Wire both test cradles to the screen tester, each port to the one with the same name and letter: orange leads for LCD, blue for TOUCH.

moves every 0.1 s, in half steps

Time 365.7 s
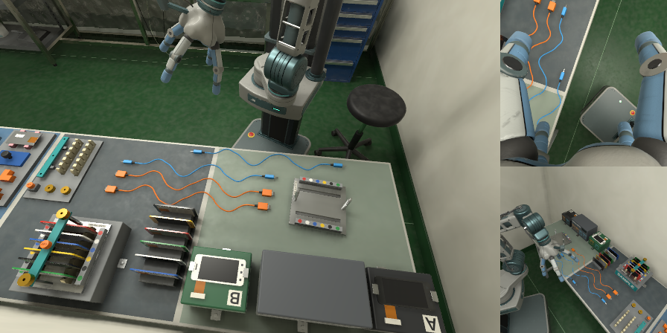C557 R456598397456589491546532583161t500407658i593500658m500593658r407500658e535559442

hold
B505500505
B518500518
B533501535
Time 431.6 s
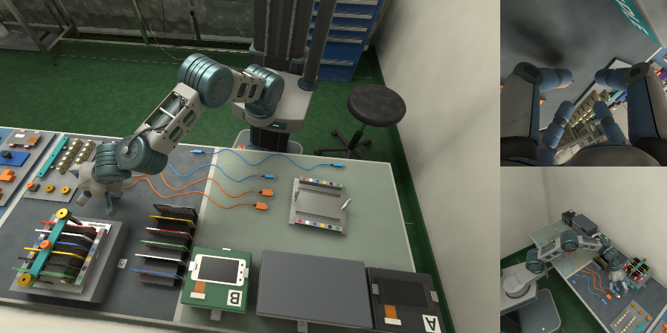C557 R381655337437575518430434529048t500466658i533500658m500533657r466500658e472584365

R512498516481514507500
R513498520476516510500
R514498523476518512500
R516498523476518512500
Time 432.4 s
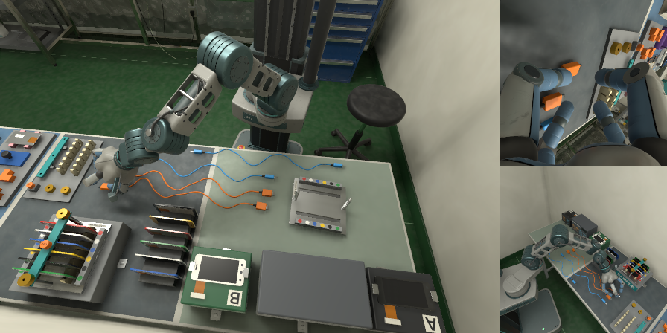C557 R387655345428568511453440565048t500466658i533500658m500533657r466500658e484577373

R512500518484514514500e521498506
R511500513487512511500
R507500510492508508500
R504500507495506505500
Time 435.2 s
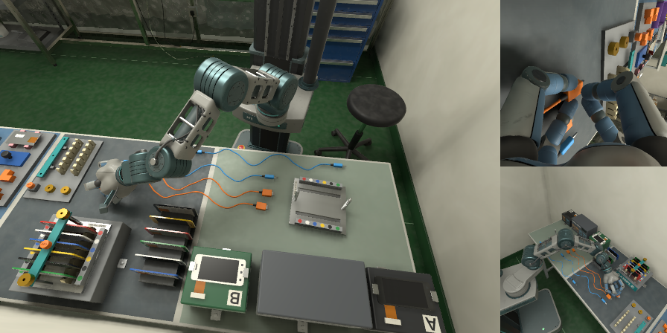C557 R383660341423562518473444579014t500476657i509500650m500509650r475500657e480587365

R500468500t500514493i495500497m500495497r522500489
R500464500t500509496i501500501m500501501r515500493
R500468500
R500480500
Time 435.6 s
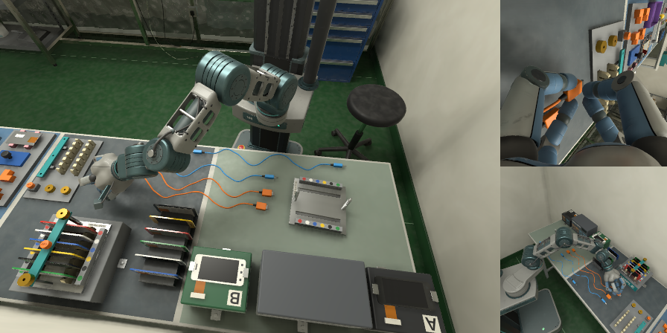C557 R383653341423562517473444579018t500475657i511500652m500511652r475500657e482584366

Ri499500499
hold
hold
R502478499
R511456497500498500500
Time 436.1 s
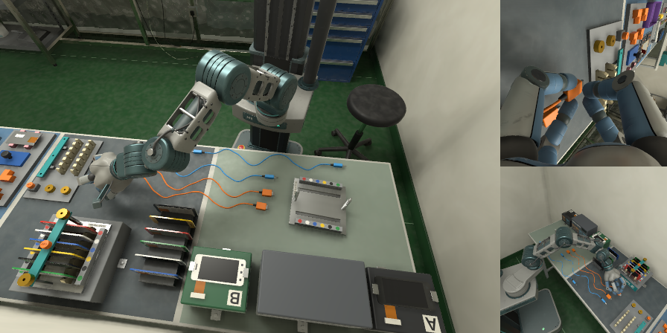C557 R383651341423562518473444579018t500475657i512500652m500512652r475500657e482583367

R538448490500490500500
R566456481502480499500
R582472473502470499500
R587488473502466499500
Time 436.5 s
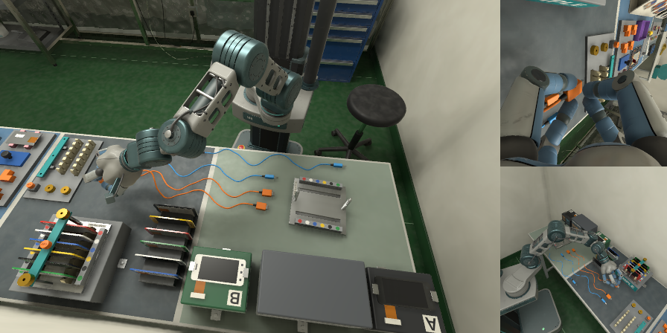C557 R395642337422562507462444574018t500475657i512500652m500512652r475500657e493574373

R587494473504464501500
R587496473504462501500t500513494i495500497m500495497r519500491
R587496473502462499500t500512495i497500498m500497498r517500492
R587494473502462499500t500513495i495500498m500496498r519500491
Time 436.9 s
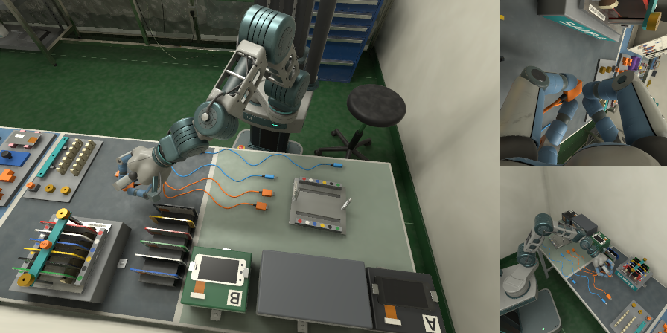C557 R414641330422561487444442559017t500475657i511500651m500511651r475500657e507567382

R587494473504462501500t500515493i493500496m500493496r523500489
R587496473504462501500t500517492i490500494m500490494r526500486
R587496473502462501500t500520490i487500491m500487491r529500483
R587496473502462501500t500522489i485500490m500485490r532500481
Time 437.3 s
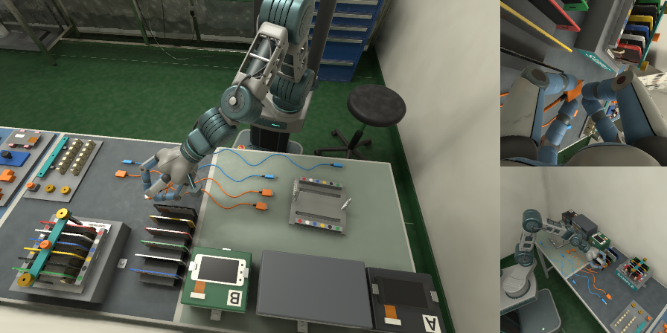C557 R433640324428561467431440540016t500475657i510500650m500510650r476500657e517562392

R587496473502462501500t500519490i488500492m500488492r528500484
R585496470502462501500t500521489i486500491m500486491r531500482
R583496472504462501500t500522488i484500489m500484489r532500480
R585494472504462501500
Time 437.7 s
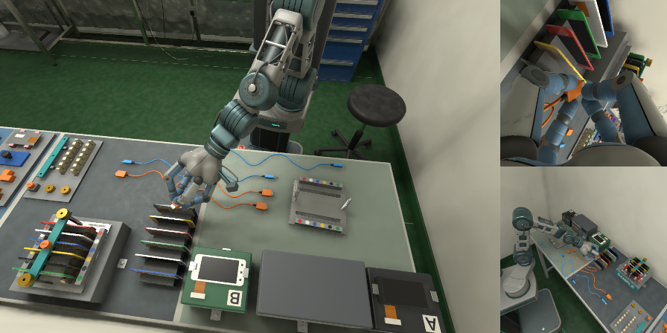C557 R452639318439561449423438518015t500476657i509500650m500509650r476500656e524559400

R585494470502462501500
R585496470501460502500e525498528
R585496470501460502500t500520490i487500492m500487492r529499483
R585496472501462502500t500518492i490500494m500490494r526499486
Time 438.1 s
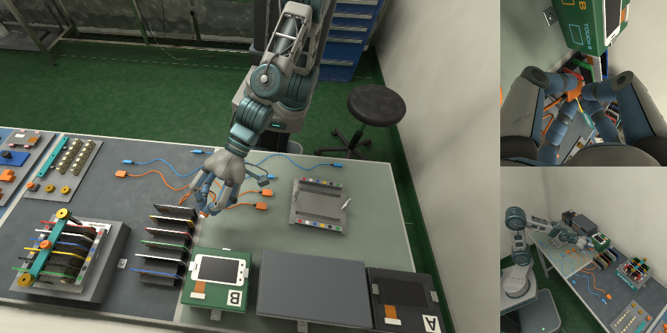C557 R471638311455561435423437494015t500476657i509500650m500509650r476500656e530558406

R583502472502462501500t500519491i489500493m500489493r528499485
R579510470502462501500t500518492i490500494m500490494r526499486
R562526472499470502500t500515494i494500497m500495497r521499490
R538540477499480502500t500514494i496500498m500496498r520499491
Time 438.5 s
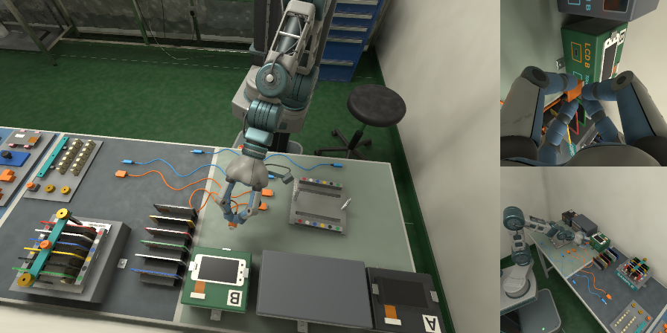C557 R488641305472561426428436474016t500475657i510500651m500510651r476500656e530558406

R517540484500488500500t500515493i494500497m500494497r521499490
R504530493t500511495i501500500m500501500r514499494
R501516498t500512495i499500499m500499499r516500493
hold
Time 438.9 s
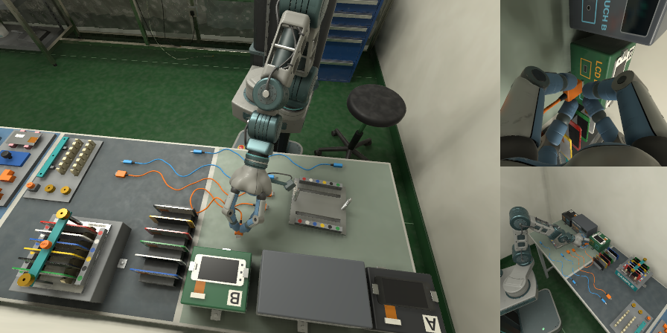C557 R490647302476561424429436471018t500475657i511500651m500512651r475500657e527559401

hold
hold
R496510491499500498500
R495520482500498494500
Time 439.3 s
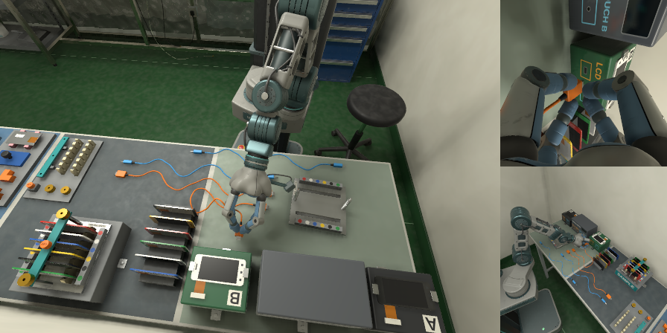C557 R490649301477561424429436471018t500475657i511500651m500511651r475500657e526559400

R494524477500498494500
R495520480500500494500
R497514482499500496500
R496508484499500496500
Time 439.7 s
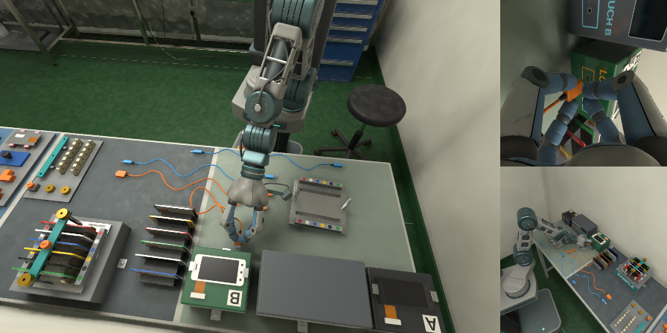C557 R489653297480562424426439470018t500475657i511500651m500511651r475500657e522561394

R496504484
R498502485
R499500487
R499498489
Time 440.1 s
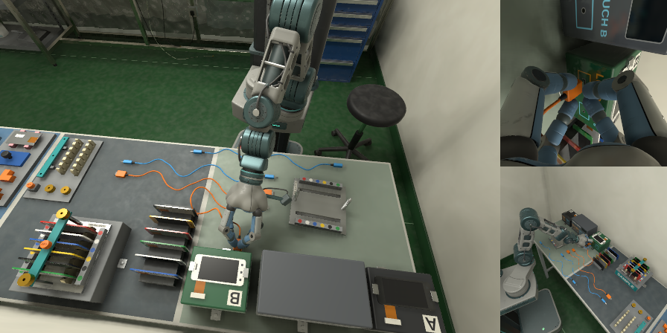C557 R489653294480562424426440471018t500475657i511500651m500511651r475500657e521562391

R498500491
R499500489
Rt500515494i494500498m500494498r520500491
Rt500517492i491500495m500491495r523500488
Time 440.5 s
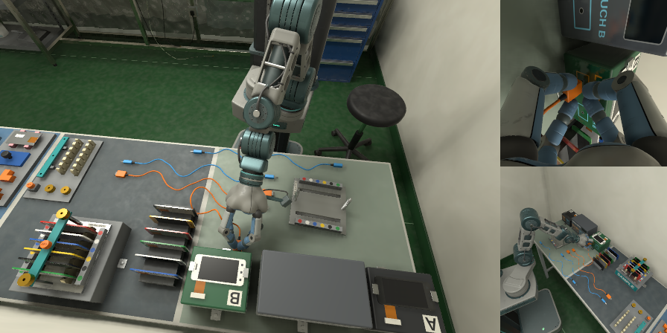C557 R489653293480562424426440470017t500475657i510500651m500511651r475500657e521562390

Rt500519491i488500493m500488493r527500486
Rt500521490i486500491m500486491r530500484
Rt500527485i478500484m500478484r538500476
R500500494499500502500t500538474i466500468m500465468r551500457
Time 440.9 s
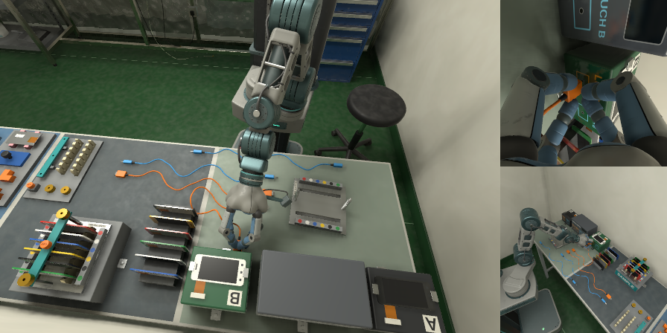C557 R489653293480562424426440470014t500476657i508500650m500509650r477500656e521562390

R500500492499500504500t500539472i465500465m500464465r552500454
R500500492498500506500
R499500489498500506500i465500466
R500500485498500506500
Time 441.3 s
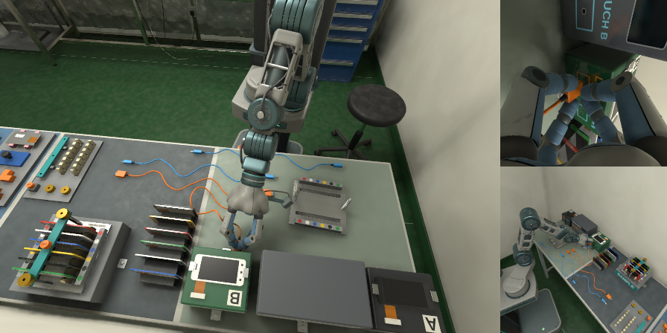C557 R489653293478562425428438470013t500477656i508500650m500508650r477500656e522562390

R499500483498500508500
R497500481
R496498476498500501500
R497500474
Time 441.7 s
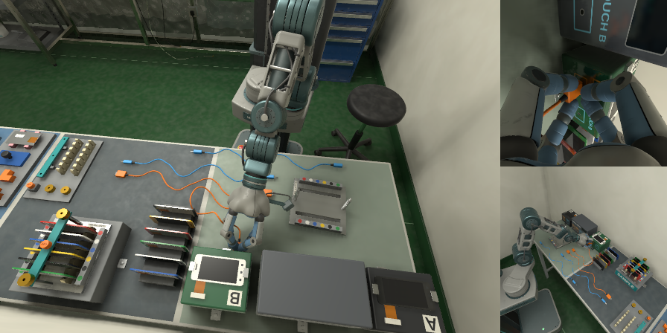C557 R489653291476562425429436470012t500477656i508500650m500508650r476500656e523563389

R496502478
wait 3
R496500478
R496500476
hold
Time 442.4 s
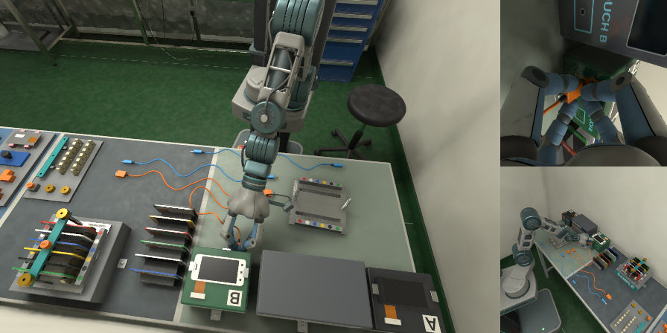C557 R489654291477563426429437469012t500477655i508500650m500508650r476500657e522563388

R498498487
R499496498
R499496502
R499496504
